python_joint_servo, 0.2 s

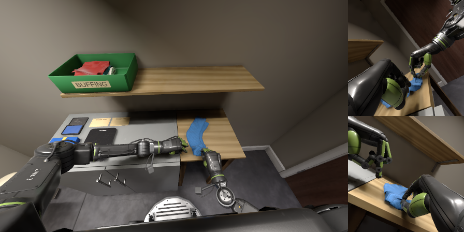R joints -23 38 -36 115 -85 -43 114, 363 -185 830, 73 9 -68, 69 -5 73, 0, tips 16 41 121, 17 55 122, 6 44 66, -10 40 59, -21 41 53. L joints 57 30 -105 91 25 21 28, 368 -91 857, 7 -68 -73, -5 73 -69, 0, tips 21 -44 80, 18 -46 124, 6 -43 74, -10 -40 66, -22 -38 60. Torso joints 474. Base. Camera 100 -7 1440, 67 -5 -74, -8 -100 0
right.servo_j([-0.404, 0.669, -0.635, 2.007, -1.491, -0.753, 1.983])
right.gripper.move(0.000)
right.move_thumb(0.016, 0.041, 0.121)
right.move_index(0.017, 0.055, 0.122)
right.move_middle(0.006, 0.044, 0.066)
right.move_ring(-0.010, 0.040, 0.059)
right.move_little(-0.021, 0.041, 0.053)
left.servo_j([1.000, 0.518, -1.831, 1.596, 0.430, 0.364, 0.491])
left.gripper.move(0.000)
left.move_thumb(0.021, -0.044, 0.080)
left.move_index(0.018, -0.046, 0.124)
left.move_middle(0.006, -0.043, 0.074)
left.move_ring(-0.010, -0.040, 0.066)
left.move_little(-0.022, -0.038, 0.060)
torso.move(0.474)
base.move(0.000, 0.000, 0.000)

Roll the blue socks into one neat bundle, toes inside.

right.servo_j([-0.405, 0.668, -0.628, 2.024, -1.432, -0.742, 1.925])
right.move_thumb(0.016, 0.042, 0.122)
right.move_index(0.017, 0.053, 0.122)
right.move_middle(0.006, 0.044, 0.064)
right.move_ring(-0.010, 0.041, 0.057)
right.move_little(-0.021, 0.042, 0.051)
left.move_thumb(0.021, -0.045, 0.081)
left.move_index(0.017, -0.047, 0.125)
left.move_middle(0.006, -0.044, 0.074)
